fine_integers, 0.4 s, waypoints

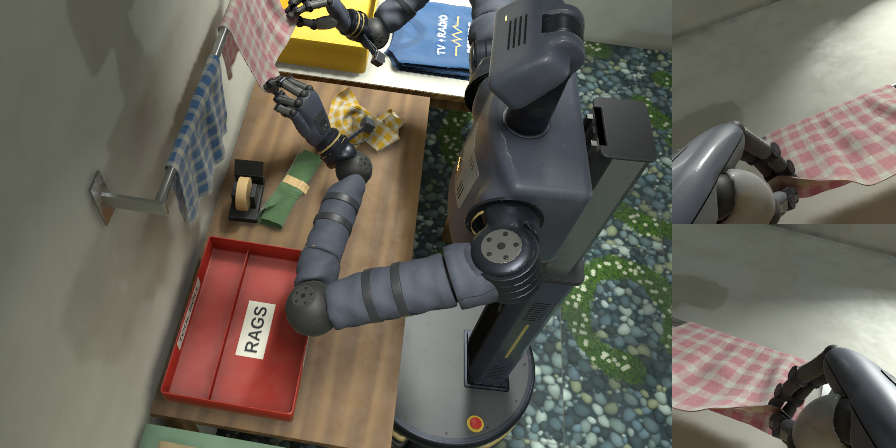R 494 -326 1192, 92 40 -1, 1 -1 100, 0, tips 15 41 122, 23 55 125, 6 55 124, -10 43 56, -22 42 51. L 502 -120 1188, 91 -42 -1, -1 1 -100, 0, tips 16 -43 123, 24 -55 125, 6 -55 124, -10 -43 56, -22 -42 51. Base. Camera 316 765 2099, 3 -54 -84, -99 -10 3
49354,-32635,119222,10012,15074,15091,0,1521,4137,12239,2289,5529,12461,640,5540,12402,-1001,4323,5565,-2175,4153,5107,50169,-12020,118796,-9777,15338,-15128,0,1578,-4344,12307,2363,-5475,12485,625,-5500,12444,-979,-4260,5568,-2176,-4186,5084,0,0,0

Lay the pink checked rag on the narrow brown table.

45706,-32916,119950,14310,18577,13350,0,1557,4627,12107,2230,5215,12356,617,5345,12297,-994,4286,5574,-2122,4109,5155,46169,-11950,119981,-14298,18592,-13289,55,1577,-4992,12082,2263,-5037,12331,601,-5103,12245,-996,-4214,5607,-2109,-4103,5159,-7,0,-3
